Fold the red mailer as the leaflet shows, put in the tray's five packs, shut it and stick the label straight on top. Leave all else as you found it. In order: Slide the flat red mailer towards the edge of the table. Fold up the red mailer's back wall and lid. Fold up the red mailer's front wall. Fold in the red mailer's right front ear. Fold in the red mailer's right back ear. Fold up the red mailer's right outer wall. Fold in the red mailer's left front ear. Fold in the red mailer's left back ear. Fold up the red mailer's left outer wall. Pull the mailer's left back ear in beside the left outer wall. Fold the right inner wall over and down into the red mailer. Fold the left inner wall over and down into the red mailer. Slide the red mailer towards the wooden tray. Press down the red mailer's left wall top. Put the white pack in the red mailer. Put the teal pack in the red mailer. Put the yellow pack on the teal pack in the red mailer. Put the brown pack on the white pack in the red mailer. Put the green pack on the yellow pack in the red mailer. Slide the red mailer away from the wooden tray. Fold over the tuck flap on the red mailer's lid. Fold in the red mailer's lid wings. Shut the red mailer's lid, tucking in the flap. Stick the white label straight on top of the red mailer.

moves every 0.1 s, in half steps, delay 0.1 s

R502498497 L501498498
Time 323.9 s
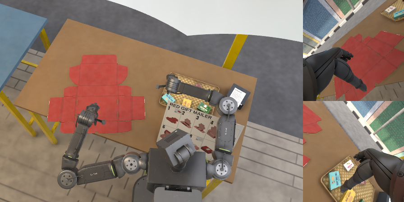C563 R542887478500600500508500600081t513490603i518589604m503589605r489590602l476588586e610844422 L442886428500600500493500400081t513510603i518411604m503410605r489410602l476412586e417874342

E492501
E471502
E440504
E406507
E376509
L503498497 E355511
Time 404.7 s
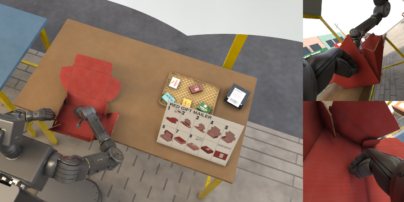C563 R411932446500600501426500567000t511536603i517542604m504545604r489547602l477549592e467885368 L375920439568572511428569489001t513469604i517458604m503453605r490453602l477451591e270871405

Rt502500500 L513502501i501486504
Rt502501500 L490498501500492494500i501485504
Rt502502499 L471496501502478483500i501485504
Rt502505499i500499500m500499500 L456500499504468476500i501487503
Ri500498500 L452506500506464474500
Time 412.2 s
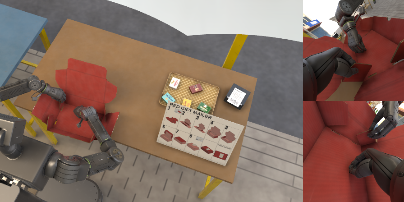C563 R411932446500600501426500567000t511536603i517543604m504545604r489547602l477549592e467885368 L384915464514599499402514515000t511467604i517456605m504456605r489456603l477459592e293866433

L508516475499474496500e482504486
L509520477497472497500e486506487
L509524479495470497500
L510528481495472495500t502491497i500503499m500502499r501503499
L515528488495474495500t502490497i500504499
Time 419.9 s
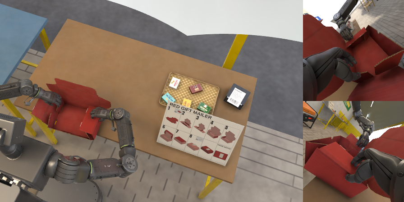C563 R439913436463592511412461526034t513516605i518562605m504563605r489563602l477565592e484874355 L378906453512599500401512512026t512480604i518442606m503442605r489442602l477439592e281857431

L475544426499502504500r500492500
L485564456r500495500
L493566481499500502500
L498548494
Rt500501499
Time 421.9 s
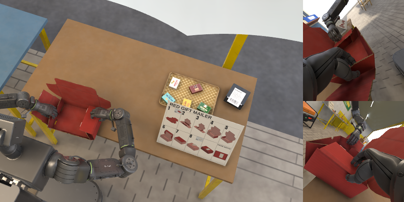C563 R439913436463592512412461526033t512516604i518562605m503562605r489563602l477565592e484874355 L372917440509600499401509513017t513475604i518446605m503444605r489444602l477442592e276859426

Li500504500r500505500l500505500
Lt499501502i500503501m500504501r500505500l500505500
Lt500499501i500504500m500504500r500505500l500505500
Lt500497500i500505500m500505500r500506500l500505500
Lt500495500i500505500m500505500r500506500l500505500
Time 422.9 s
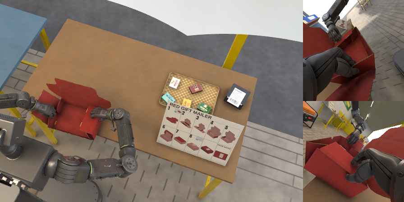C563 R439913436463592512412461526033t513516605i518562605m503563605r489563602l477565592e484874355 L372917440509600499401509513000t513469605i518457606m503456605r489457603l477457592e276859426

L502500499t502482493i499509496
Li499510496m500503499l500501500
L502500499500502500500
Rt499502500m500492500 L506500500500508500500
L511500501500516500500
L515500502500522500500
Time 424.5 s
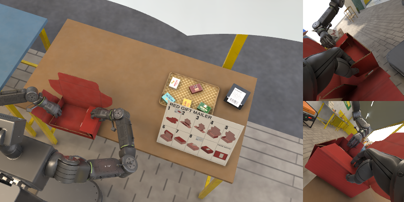C563 R439914436464593511411462527031t512517604i518562605m502559605r489563602l477565592e484874355 L379920443508600496408509538000t513468604i516458605m503456605r489455603l477460592e286863431

Rm501497499
Rm501498499
Rt501501500m501499500 Lt501484494i500508497m501504498r501506497
Rm501500500
R499502498499500498500t501502500m501501500r500499500
R499508498497500490500
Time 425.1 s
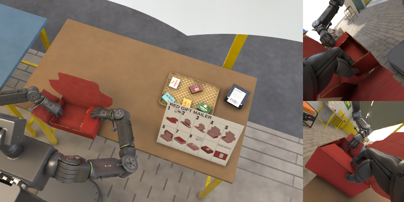C563 R439915436464593511411462527031t513516605i518562605m504559604r489563602l477565592e484874355 L379921444508600496408509538000t513468604i516458605m504456605r489456603l477460592e288864432

R498514499494500483500m500501501l500499500
R495522497492500475500m500501501
R494526500491500473500m499502501
R496530499491500473500m499502502
R496532499491500473500t500502499m500502501r500499500l500499500
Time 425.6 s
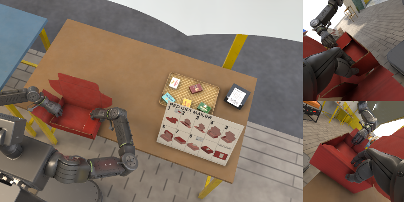C563 R439918436478597507407477529032t513517605i518562605m503562605r489562602l477564592e485873357 L379921444508600496408509538000t513468604i516458605m504456605r489456603l477460592e288864432

R498534499492500475500t500501500i500499501m500498501
R498534499494500479500t500505499i499498500m500498500r500497500l500497500
R499534498495500483500t500508498i499495499m500497499r500496500l500496500
R499532498496500485500t500509499r500496500l500496500
R501528498t500508499i500496499m500497499r500499500
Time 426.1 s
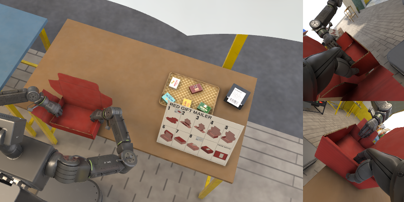C563 R439925436493600502405493529028t513520604i517560605m503561605r489559602l477560592e484873360 L379921444508600496408509538000t513468604i516458605m504456605r489456603l477460592e287864432

R501522498t501508499r501498500
R501510498501500502500t501510498i500496500m500498500
R501502498502500506500t501510498i500495500m500498500r500497499l499499500
R503494497503502510500t501511497i500495499m500497499l499498500
R507492496503502512500t501513497i500494499r500497499l500498500
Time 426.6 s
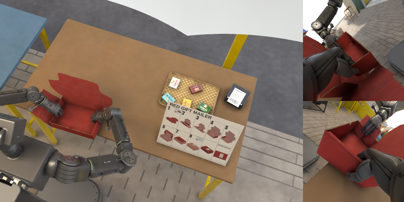C563 R439928436495600502404495529023t513522604i517558605m503559605r489558602l477558592e483873361 L379921444508600496408509538000t513468604i516458605m504456605r489456603l477460592e287864432

R509492496503500512500t501514496i500493498m500496499
R509492496505500511500t501515496i500492498l500499500 Lt500484494i501507497m500505497
R507494496504500509500t502515496i500491498m500496500l500499500
R505496497503500510500t502516495m500495499
Rt502518494i500490497m500494498r500496499l500498500 Li499506498
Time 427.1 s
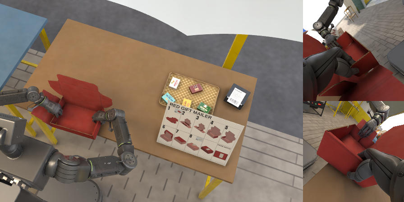C563 R441927435487599504405487529021t513524604i518557605m503558605r489558602l477556592e483874358 L379921444508600497408509537000t513468604i519458605m503456604r489456603l477460592e287864432

Rt502519494i500489497m500493498l500499500
Rt502520493i499488497
R499498498t502521493l500498500
Rt502522492i499488497r500496499
Rt503524491i500487496m501493497
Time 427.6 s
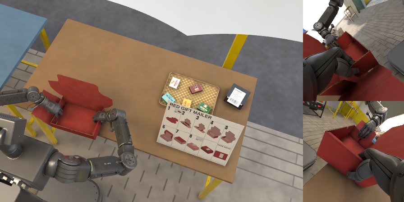C563 R441927435485599504405485529019t513525604i517557605m503557605r489557602l477556592e483874358 L379921444508600497408509537000t513468604i518457606m503456604r489457603l477460592e287864432

hold
Rt503525490i500486495m501493497r501495499l500498500
Rt503526489m500493497
hold
R497498497t503527488i499486495m500493497r500495499
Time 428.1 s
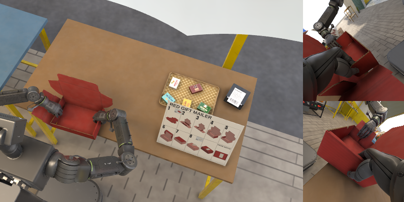C563 R441927435485599504405485529016t513526604i518555605m503556604r490555602l477555592e483874358 L379921444508600497408509537000t513468604i518458606m503456604r489457603l477460592e287864432

hold
Rt504529486i499484494m500491497l500497499
Rt504530486i499484494r500495499
Rt504530485i499484494
Rt504531484i500484494m501492497r501495499l501498500
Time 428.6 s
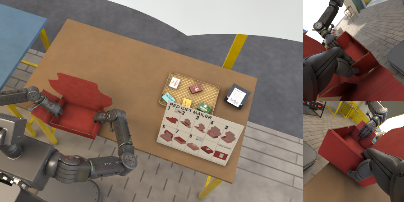C563 R441926435485599504405485529010t513529603i517552604m503553604r489553602l477553591e483874358 L379921444508600496408509538000t513468604i518458605m503456604r489456603l477460592e287864432

Rt505531483i500483493m501492497r501495498l501498500
Rm501492497r501495498l501497500
Rt505530484i500484494m500493498r500497499
Rt505530483i501484493l500497499
Rm500493497l500497499
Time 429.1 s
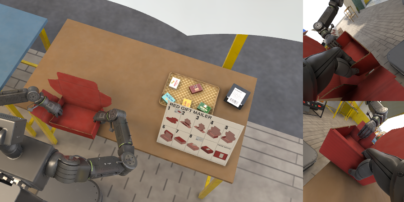C563 R441927435485599504405485528004t514533603i519549604m504549603r490550601l477551592e483874358 L379921444508600496408509538000t513469604i518459605m503456604r489456603l477460592e287864432

Ri495486493
Rt501531482
hold
Rt503530483i499484493r500497499 Lt502484494i499505498
hold
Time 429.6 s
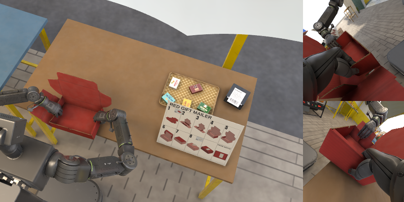C563 R441927435485599504405485528004t513533603i515549604m503549604r490550601l476551591e483874358 L379921444508600497408509538000t512469604i518459605m503456604r489455603l477460592e287864432

hold
Rt502519491i503489496m500495498r501498500l501499500
Rt500503499i501498500m500499500r500499500l501500500
Rt500499500i499501500m500501500r500501500l500501500
Rt500499500i498502500m500502500r500502500l500502500
hold
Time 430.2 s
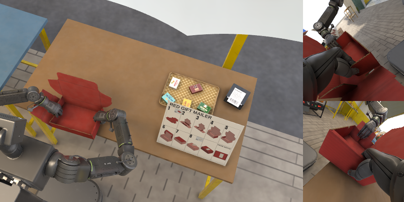C563 R441926435485599504405485529008t513529604i514550604m503550604r489550601l476551591e483874358 L379921444508600497408509538000t513469604i518458605m503456604r489456603l477460592e287864432

hold
R498498494496500499500i500499499m500499500
R495496487481500499500t501502499i500497499e501490518
R493496479466498496500e500484533
R490496476458498496500e501476543
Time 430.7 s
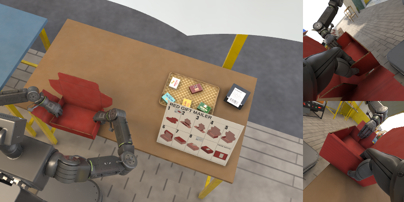C563 R441926434486599499405487530009t513528604i513549603m503550604r490552601l476553591e483874358 L379921444508600497408509538000t513468604i518458605m503456604r489456603l477460592e287864432

R489496474453496496500i500499500e500474549
R489496474453496496500t501504498e498472550
R492500475460496496500t501505498e495478545
R493512481475498498500e493488531
R495522487t501505498e494494518
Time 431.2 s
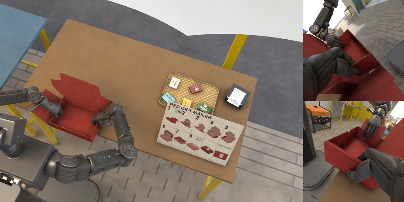C563 R439926428489594467404499529009t513528603i514549604m503550604r490552601l476553591e484868367 L379921444508600497408508538000t513469604i518458605m503456604r489456603l477460592e287864432

R496526493t501505498e495500512
R499526496t501506498e494502510
R499530496t501507498e492506508
R500532494t501508498
R500530494t500509497 Lt501484494m501505497r501507496
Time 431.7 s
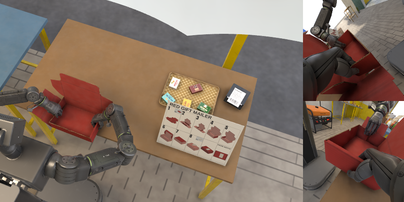C563 R438928428490594467404500529009t515528603i514548604m503550604r490552601l475553591e483867370 L379921443508600497408509538000t513469604i518458605m503456604r489455603l477460592e288864432

Rt499510497
Rt499511497
Rt498512497
Rt498512496 Lm500506497r502505498
Rt498512496
R500516492t497505497i500506500m500506500r500506500l501507500
R500494494493502504500t496501499i502510501m500508501r500507500l501508500
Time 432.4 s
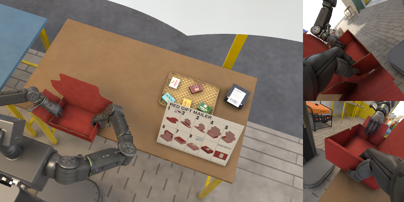C563 R439929428491595469404501529008t516529603i514549604m503550604r490552601l475553591e484866370 L379921443508600497408509538000t513469604i518458605m504456604r489456603l477460592e288864432

R502482499502502501500t495499499m500507501r500506500l501507500
R504484509517502495500t496498500i502506501m501504501r500503501
R506492517533502491500t497497501i502503501r500502501l501502500
R507506521543500489500t499496502
R506516523543500489500t502498501i502497500m500498500r500498500l501498500
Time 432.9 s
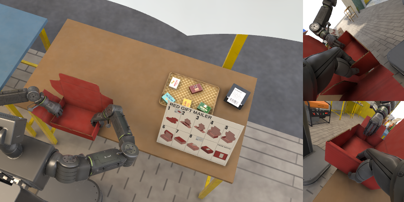C563 R440927430494598480404500530022t510524603i517560605m504559605r490560602l476561591e486865367 L380921444508600497408509538000t513468604i518458606m504456604r490456602l477460592e287864432

R505524519535500491500t503505500i501497500r500497500l500497500 Lt500487495i500505498m500505497
R504524514523500492500t504515496i500493498m500496499r500495500l500495500
Rt503522492i499491497m500495498
Rt500495501i500501500m500500501r500501500l500500501
Rt500489503i500505502m500502501r500502500l500502500 Lt500484494i499505498
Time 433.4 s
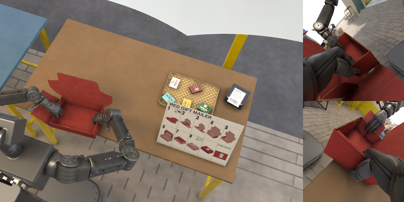C563 R441931434500600500404500529008t513532602i517551603m504554604r490555602l477557591e487867363 L379921444508600497408509538000t513469604i518458605m504457604r490457602l477460592e287864432

Rt500491502m500498501r500494500l500495500
Rt500497501m500495500r500494500
Ri500501500r500494500
Rt500501500m500495500r500494500l501495500
Rm500495500r500494500l500495500
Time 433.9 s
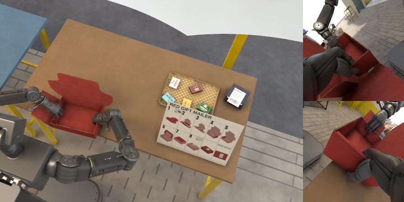C563 R441931434500600500404500529019t513522605i517557605m504551605r489550603l476552592e487867363 L379921444508600497408509537000t514468604i518457606m504457604r490457602l477460592e287864432

Rm500495500r500494499l500495500
Rm500495500r500498499l500495500 Li499507497
Rm500495500
Rt501514496i500494498m500498498r500502500l501502500
Rt503529489i500486496m500495496r500501500
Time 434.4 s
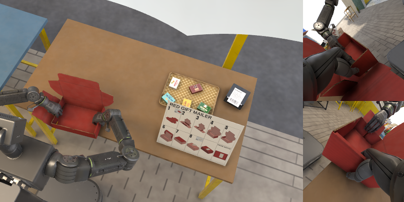C563 R441931434500600500404500529015t513523605i517557605m504544606r489545602l477545592e487867363 L379921444508600497408509537000t514468604i518457606m504457604r490458602l477460592e287864432

Rt505539479i500481493m501491494r500499499l500503500
Rt504533482m501488494r501495498
Rt504533482i499490496m500484492r501492496l500497500
Rl500498500
Rt504533481l500498500 L498500499498500494500t500492497i499504499m500503498r500502499
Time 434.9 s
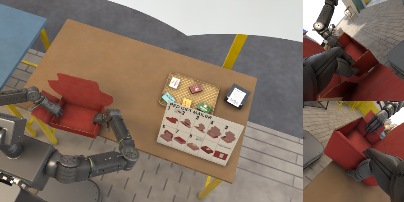C563 R441931434501600500404501529004t513529603i517546602m506546605r489546602l477547592e487867363 L379921444508600497408509538000t514468604i518457605m504457604r490457602l477460592e287864432

Rm499485492l501497499 L496498499496500485500t500499500i500501500m500501500r500501500
L494494500494500477500t500501500i500499500m500499500r500499500l500499500
L494484500493498473500t500501500i500497500m500498500r500498500l500498500
L493468504493498473500t500501500i500496500m500497500r500497500l500497500
L490448511493500475500t500502500i500497500m500497500r500497500l500497500
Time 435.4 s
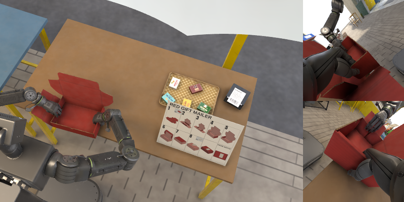C563 R441931434500600500404500529003t513529603i517546602m503545605r489546602l476546592e486867363 L379920444521598493410522537003t513471605i518455606m504455604r489455602l477458592e285865429

L488436518494500477500t500507499i500490499m500492500r500489500l499488500
L487430522495500481500t500514499i500486500m500486501r500485500l499482500e481478499
Ri500489495r501496499 L475434523493494479500t500503500i500496500m499496501r500496500l500493500
L452442523490486476500t500503500i500496500m499495501r500496500l500493500
L431452520487476472500t500499500m500499500r500499500l501497500
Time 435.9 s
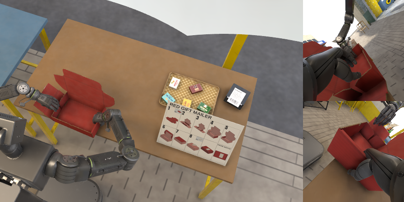C563 R441931434500600500404500529003t514530603i516547603m503545605r489544601l477544591e486867363 L376906448537592489414538534023t513480605i518444606m504445605r489444603l476444592e279861427

L416458520485470473500t500499500m500498500
L414460518485466475500t500497500i500502500m500502500r500502500l500501500
Rt503532482i500488494r501496498 L414460518487466481500
L416466520490466484500t500496500i499504500m500504500r500504500l500504500
L419476521491468488500t500491498i499503499m500502499
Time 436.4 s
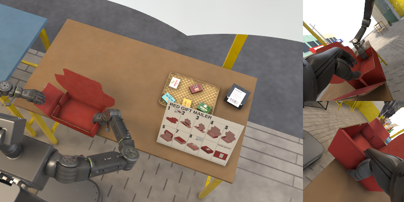C563 R441931434500600500404500529003t514530603i515547603m503545605r490544601l477544591e486867363 L359896453555583491418556510020t513477604i518445605m504445605r489444603l477442592e265853416

L424502520495470489500t499499500i500501500m500501500e467466459
L431540522499474490500t500493498i500504499m500502499e484512461
Rt501531483i502487494r500498499 L438572522506476490500t502484494i500509497m500505498e496556453
L444588523508478490500t500499500i500501500m500501500e508584450
L470590518509482494500t499508502i500496501m500498501e523602453
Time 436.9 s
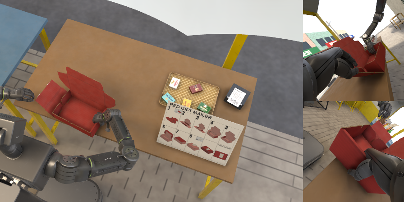C563 R441931434500600500404500529003t514531603i515547603m503545605r490543601l477544591e487867363 L344901459563578502423563493000t514463601i517452603m504449604r489446603l477445592e259849407

L521586511i500495502e545618468
L565562502502498499500t500508502i500495501m500497501r500498500l500498500e558612483
R502500499 L579518494501506498500t500504501e549580498
L571480488501512496500t500504500i500496500m500496500r500497500l500497500e532540510
L560460484501516496500t500503500m500497500e522516519
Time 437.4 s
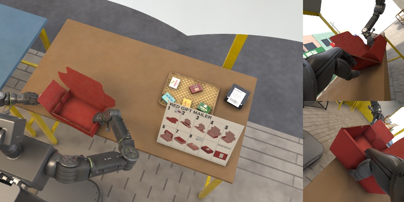C563 R441931434500600500404500529002t514531603i515547603m503545605r490543601l477544591e486867363 L351914461565575507425566492018t513476604i518445605m504445605r489445603l477443592e267871400

Rt500531483i502486493m502485491 L558460485500518494500t500504500i500497500m500496500r500497500l500496500e521510526
L554466486500518494500
L554474486500518494500t500504500i500497500m500497500r500496500l500496500
Ri498488494r500499500 L551480489500518494500i500497500
L551486489500518494500t500504500i500495500m500497500r500496500l500497500
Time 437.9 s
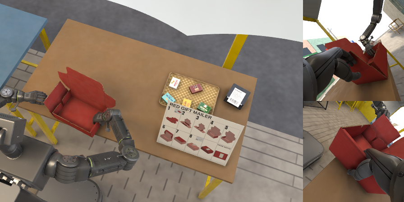C563 R441931434500600500404500529003t515530603i520547603m503544605r490543601l477544591e486867363 L364907458569572498428569502028t512481604i518441605m503440605r489440603l477438592e272874405

L551492489500518492500i500495500m500497500
L549498489499522496500
L546502492501528502500i500497500
L544508493503528510500
Rt498531483i498487494 L542514493504520514500
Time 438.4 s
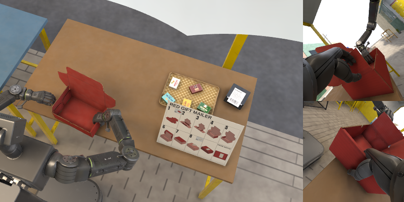C563 R441931434500600500404501529003t515530603i518547603m503544605r490543601l477544591e486867363 L374906455569571486431571513034t512484604i517437605m503437605r489437603l477436592e280878411

L537518490505510519500
L530522490507504525500i500498501
Ri501486493 L525522492508502531500e506480531
L521522493510500537500
Ri503485493 L517522495510500539500t500499500i500500501m500501500r500501500
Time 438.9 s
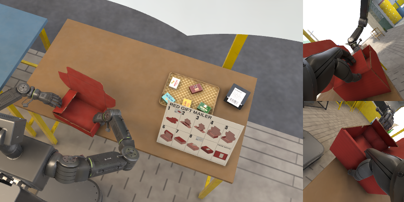C563 R441931434500600500404500529002t513530603i514546602m502544605r490543601l477544591e486867363 L381911454555582485421557521035t512485604i518436605m503437605r489437603l477436592e286878418

L514522496511498536500i500501500r500502500
L510518497509498529500t501490499i500505499m500502499r500506500l499505500
hold
L503506497502500508500
Lm500502500
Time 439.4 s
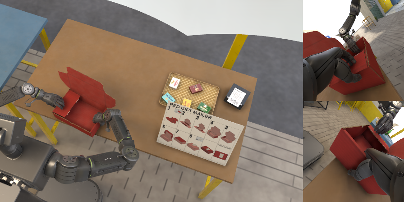C563 R441931434500600500404500529002t513530603i514546602m502544605r490543601l477544591e486867363 L382914454537593491411538524034t511485604i518439605m504437605r489442603l477440592e286873424

hold
Rt498531483i503485492r500499500
hold
L503506495501500504500
L505512495503500512500
